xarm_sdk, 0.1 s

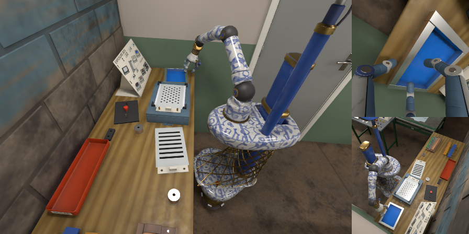R 293 -547 914, 29 -2 -96, 96 -4 29, 66, tips 0 -41 146, 35 20 146, -35 20 146. Base. Camera 499 760 1612, -7 -73 -68, -100 6 3
arm.set_servo_cartesian([292.9, -547.0, 914.3, 163.1, 0.6, 87.3])
arm.set_gripper_position(395)
arm.move_thumb(0.0, -41.4, 146.4)
arm.move_index(35.1, 20.5, 146.4)
arm.move_middle(-35.4, 20.4, 146.4)
base.move(0.0, 0.0, 0.0)

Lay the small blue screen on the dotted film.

arm.set_servo_cartesian([292.5, -547.9, 910.0, 162.8, -0.3, 86.5])
arm.move_thumb(0.0, -41.5, 146.4)
arm.move_index(34.8, 20.1, 146.2)
arm.move_middle(-35.8, 20.4, 146.2)
